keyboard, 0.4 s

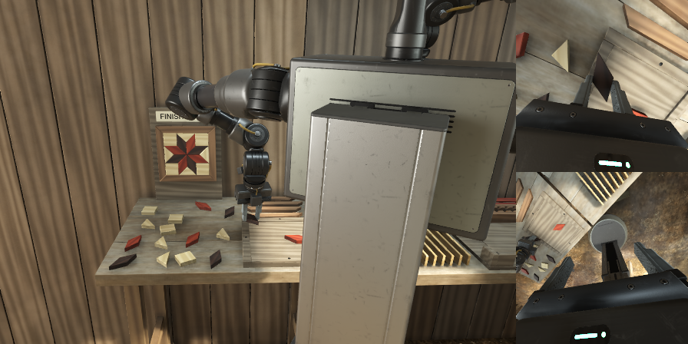R 368 201 924, 0 100 0, 89 0 -46, 110. L -12 574 1115, -6 97 22, 96 0 28, 34. Base. Camera 654, 1 35 94, 100 -2 0

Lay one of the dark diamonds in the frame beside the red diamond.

L> d80 f5 s54 e8 x34
